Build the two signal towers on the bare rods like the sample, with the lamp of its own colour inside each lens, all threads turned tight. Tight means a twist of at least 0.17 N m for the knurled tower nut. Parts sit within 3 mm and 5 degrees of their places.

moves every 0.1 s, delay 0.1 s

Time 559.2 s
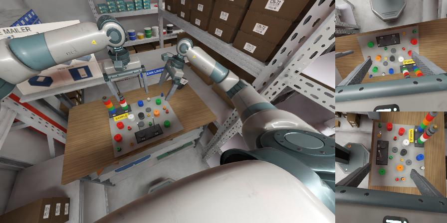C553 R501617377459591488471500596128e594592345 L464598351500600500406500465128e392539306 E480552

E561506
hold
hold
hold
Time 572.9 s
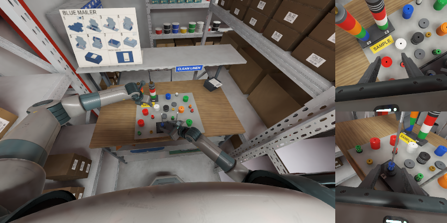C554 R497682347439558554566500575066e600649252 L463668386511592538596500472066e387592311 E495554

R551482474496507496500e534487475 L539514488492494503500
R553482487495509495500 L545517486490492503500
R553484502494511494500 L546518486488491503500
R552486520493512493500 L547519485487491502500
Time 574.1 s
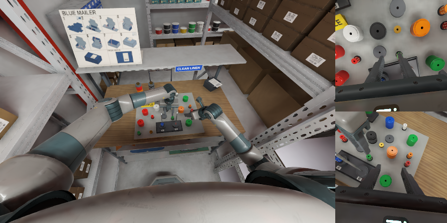C554 R544670374478583551592500539066e607640273 L505686373500600502600500499045e437602323 E495554

R537489554490515495500 L517507494498498500500
R534490551491513496500 L509504496499499500500
R530490547492511497500
R524492537494508498500
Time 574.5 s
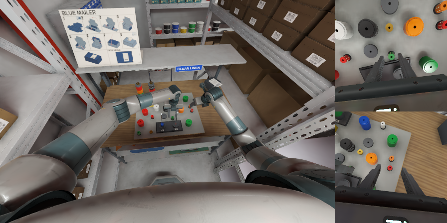C554 R555668389488589545597500526066e604635287 L510688372500600500600500501045e442602322 E495554

R517493527496505499500
R510496514
R505497506
hold
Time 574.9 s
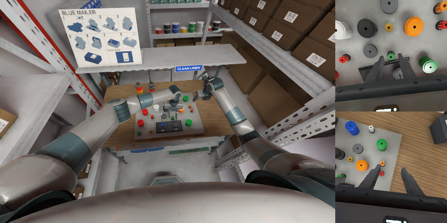C554 R560666398491591541598500520066e602630296 L510688372500600500600500502045e443602322 E495554

hold
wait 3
R498499499
L499499499
hold
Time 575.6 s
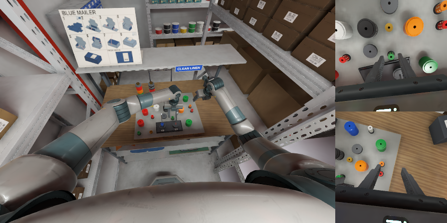C554 R561666398492591541598500520066e602630297 L510688372500600500600500502045e443602322 E495554

hold
L499503499
L499507499
L499513498
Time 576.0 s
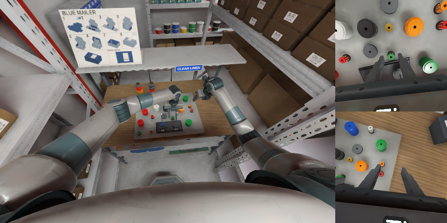C554 R560666398492591541598500520066e602630297 L510689372500600500600500501045e443603322 E495554

L499516498
L499515499
L499511499
hold
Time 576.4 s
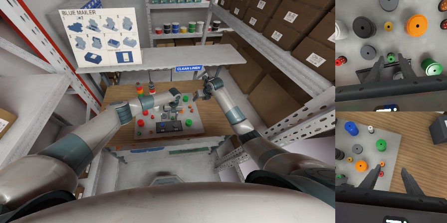C554 R560666398492591541598500520066e602630297 L510694372500600500600500502045e445604321 E495554

L499502499
hold
hold
L499499499500500500471
hold
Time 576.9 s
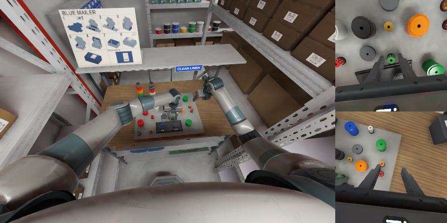C554 R560666398492591541598500520066e602630297 L510695372500600500600500501045e445605320 E495554

hold
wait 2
L499499498500500500494
L499497498
L499492499
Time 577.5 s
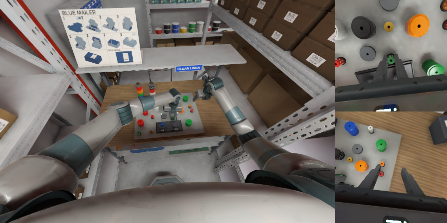C554 R560666398492591541598500520066e602630297 L510695372500600500600500501021e446605320 E495554

L499485502
L500482508500502500500
L502483515500505500500
L503489523500509500500
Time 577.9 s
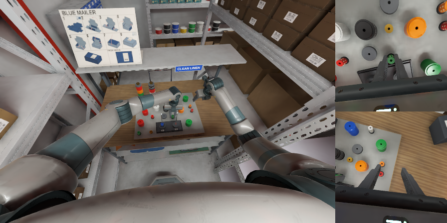C554 R561666398492591541598500520066e602630297 L510690374500600500600500499021e446602322 E495554

L504496527500512500500
L504503525501512500500
L503507519501510499500
R498498498 L501507510
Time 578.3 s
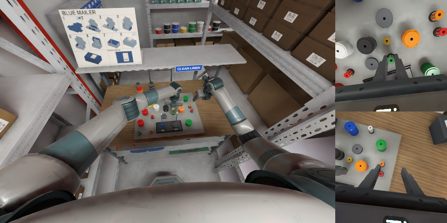C554 R560667398492591541598500520066e601630297 L512690382500600499599500488021e454599323 E495554

R498498498 L499503504501503500500
hold
L498499499
hold
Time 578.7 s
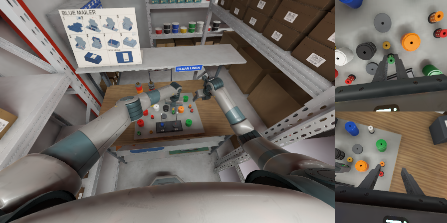C554 R560666398492591541598500520066e602630297 L512692384500600500599500484021e458598322 E495554

hold
L499500498
L499502498
L499505498
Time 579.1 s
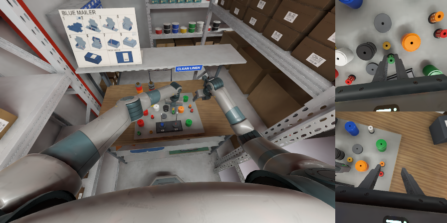C554 R560666398492591541598500520066e601630297 L512692384500600500599500484021e459598322 E495554

L499507498
L499507498
L499505498
hold
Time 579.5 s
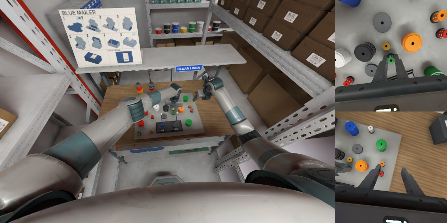C554 R560666398492591541598500520066e601630297 L512695384500600500599500484021e460599322 E495554

L499500498500500500524
hold
hold
L499498499
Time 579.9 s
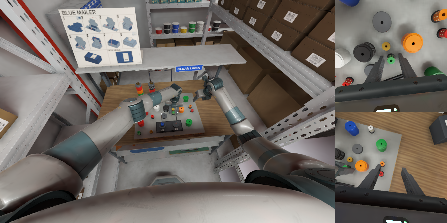C554 R560666398492591541598500520066e601630297 L512695384500600500599500484045e461599321 E495554

hold
hold
hold
L499495498
L499491498
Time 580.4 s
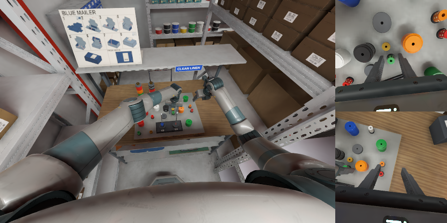C554 R560666398492591541598500520066e601630297 L512695384500600500599500484045e462599321 E495554

L498485498
L498482498
L498482498
L499485498
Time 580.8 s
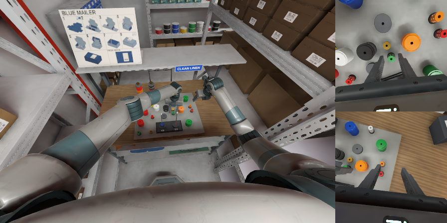C554 R560666398492591541598500520066e601630297 L512691384500600500599500484045e459598322 E495554

L499490498
L499494498
hold
hold
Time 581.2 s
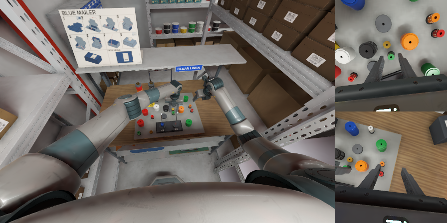C554 R560666398492591541598500520066e602630297 L512688384500600500599500484045e457597323 E495554

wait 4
L499498498
hold
hold
hold
R493501497501499500500 L499493502503501499500
R486504496501496500500 L498488508505502498500
R475508492502492500500 L496483519510503498500
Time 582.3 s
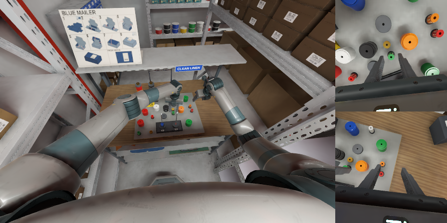C554 R559667398491590542598500522066e601631297 L512687385500600502599500483045e454597324 E495554

R466511490503488501500 L494482529513504497500
R458514488504484501500 L492485536517506496500
R455515488504481502500 L491488541519507495500
R454515488505479502500 L490491542521507495500
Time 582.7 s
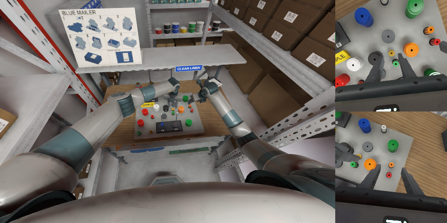C554 R549671395485589543594500534066e600632295 L510682395504599516598500478045e449595325 E495554

R455515487505479503500 L489494542522507494500
R456515487505478503500e492507495 L489496541522507493500
R456515487504479503500 L488497540522508493500
R455516486504478503500 L489496541521508493500
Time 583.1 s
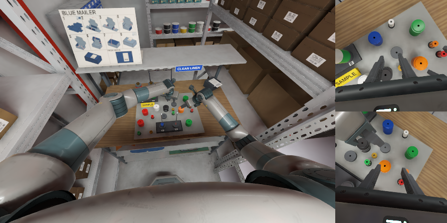C554 R532677391470586542581500559066e597635292 L506681411513590541595500470045e439597325 E495554

R454516486504479504479 L489497541521508492521
R455517485503480504500 L488500541520507492500
R458516486503483503500 L489502538518506493500
R466514488502487502500 L490503532514504494500
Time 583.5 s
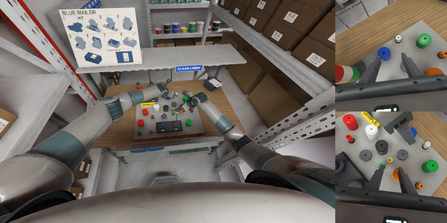C554 R520682387459583537567500574045e595636292 L504681423523579557593500462066e435600323 E495554

R474510492502491502500 L491504524510503495500
R485506495 L494503514507502497500
R492502497
R497500498500499500500 L499499501
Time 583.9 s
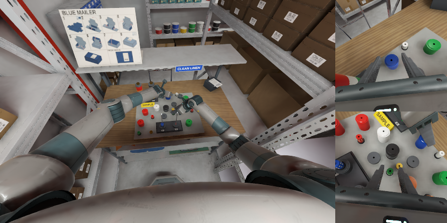C554 R512686385454582534559500580045e592637292 L501682431529571564591500459066e437602322 E495554

R499499498
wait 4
L500499497
R500499499
hold
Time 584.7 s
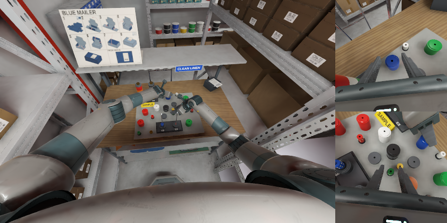C554 R511686385454582534559500581045e592637292 L501683432529570565591500459066e437603322 E495554

L500498497
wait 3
R499503499
R499507499
R499513499
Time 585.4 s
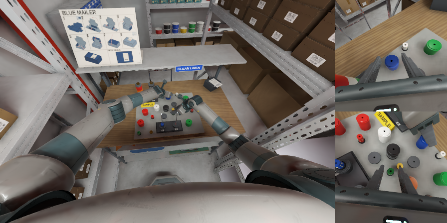C554 R512687385454582534559500581045e592638292 L501682431529570565591500459066e437603322 E495554

R500516499
R500515499
R500512499
hold
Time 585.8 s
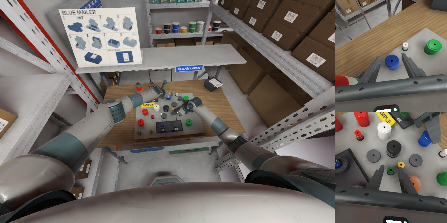C554 R512692385454582534559500581045e591638291 L501682431529570565591500459066e437603322 E495554

hold
hold
R499499498500500500471
hold
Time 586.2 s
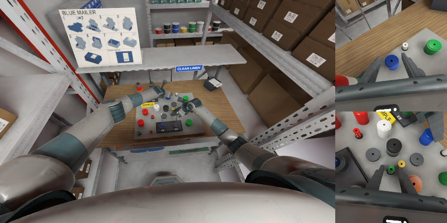C554 R512693385454582534559500581043e591639291 L501682431529570565591500459066e437603322 E495554

hold
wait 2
R500499499500500500494
R500497499
R500492500
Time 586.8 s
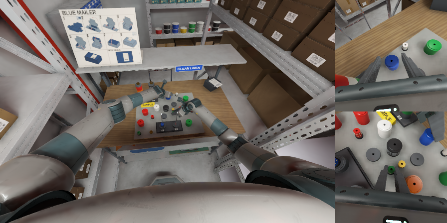C554 R512693384454582534559500581021e591639291 L501682431529570565591500459066e437603322 E495554

R501483500
R503469500
R507456499500501500500e508492507
R511445497500502500500
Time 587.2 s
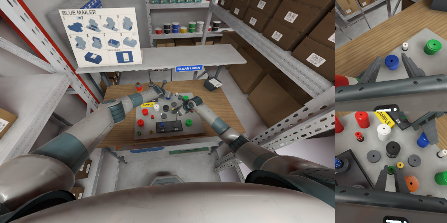C554 R513685385454582534559500581021e593637292 L501682431529570565591500459066e437603322 E495554

R513438494500503500500
R513434488500504500500
R510434481500504500500
R506436474500504500500
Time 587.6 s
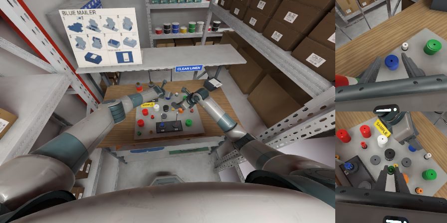C554 R517667383455582536562500578021e598634294 L501683431529570565591500459066e437603322 E495554

R502438468500504500500
R499442462499504500500e505495505
R497446457499504500500
R495458453499503500500
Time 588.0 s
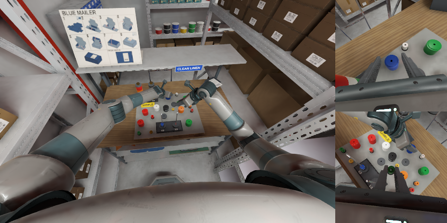C554 R518645371457582538566500575021e602631295 L501683431529570565591500459066e437603322 E495554

R493470453500503500500
R493484459
R493493468
R494498480
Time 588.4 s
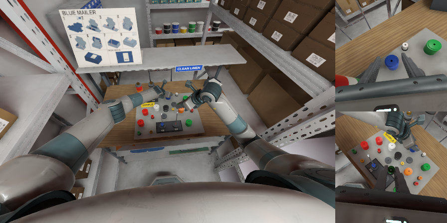C554 R516638359458582540569499573021e602632294 L501682431529570565591500459066e437603322 E495554

R496500490499500500500
hold
hold
hold
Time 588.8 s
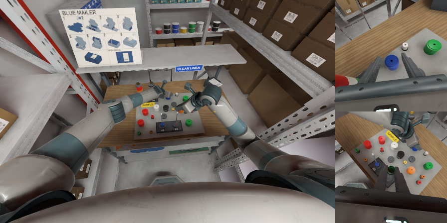C554 R515638355458582539569500573021e602633293 L501683431529570565591500459066e437603322 E495554

R499505499 L499502498
R499511499 L499506498
R499514499 L499513498
R500512499 L499517498
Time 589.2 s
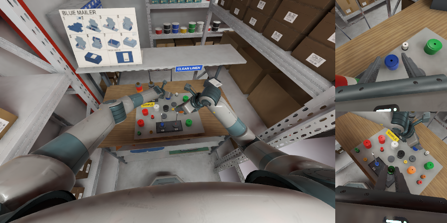C554 R515640355458582539569500573021e602633292 L501684432530570565591500459066e438603322 E495554

R500510498 L499519498
R499510498 L500517497
R499513499 L499513498
R499519499 L499508497
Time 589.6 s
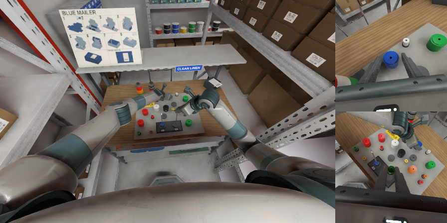C554 R515644355458582539569500573021e603634290 L501691432530570565591500458066e444605320 E495554

R499530499 L498504497
R499540498 L499501497500500500478
R499547499e500513473
R499551499
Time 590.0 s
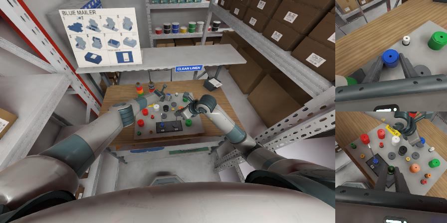C554 R515656355458582539568500573021e604638282 L501693432530570565591500458049e448606320 E495554

R499552499
R500550498 L499496496
R500545498 L498491495500500500494
R499540498 L498483494
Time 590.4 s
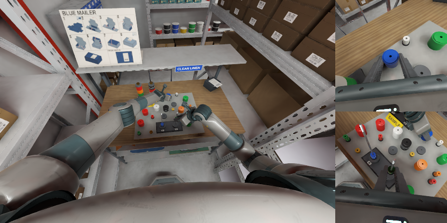C554 R515673355458582539568500573021e604641274 L501692432529571565591500459049e447606320 E495554

R499532499 L498473487
R499525499 L497464479500501500500
R499518499 L496457469500503499500
R499513498 L495454461500504499500e437490499
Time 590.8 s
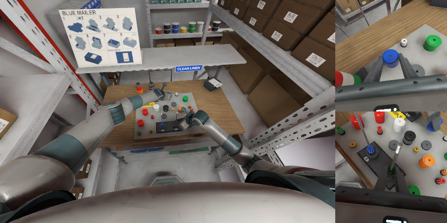C554 R515683355458582539569500573021e603643270 L501683427530571564591500458049e431605320 E495554

R500507499 L495453454500505499500
R500503499500500500540 L495454450500505500500
R500500499500500500540 L495455447499506500500
R500499499500500500528 L495456446499506500500
